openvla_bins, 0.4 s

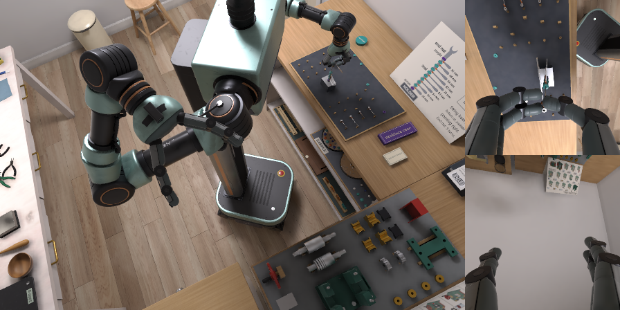R -49 21 532, 69 73 1, 72 -68 15, 126, tips 0 -75 146, 12 74 147, -12 74 147. L 452 -398 1370, 17 35 92, -95 29 7, 0, tips 0 9 129, 12 -9 130, -12 -7 130. Base. Camera 2130, -12 -41 -90

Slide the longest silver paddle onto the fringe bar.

128 128 128 128 128 128 255 128 128 128 128 128 128 128 128 128 132 142 156 144 129 138 1 128 128 128 128 128 128 128 128 128 128 128 128
